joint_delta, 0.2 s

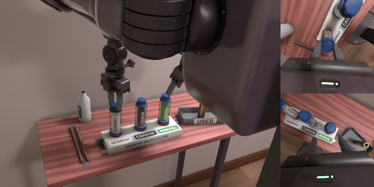R joints 78 41 -99 114 -61 -33 -54, 469 -90 227, 38 13 -91, 47 -88 7, 63. L joints 95 20 -127 82 -55 9 -95, 519 131 171, 0 0 -100, -93 -37 0, 32. Torso joints 918. Base. Camera -275 414 696, 78 -38 -49, -42 -91 4

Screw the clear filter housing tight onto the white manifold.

R501500501501497501502500 L512494483503512511395468 T499 B500500500
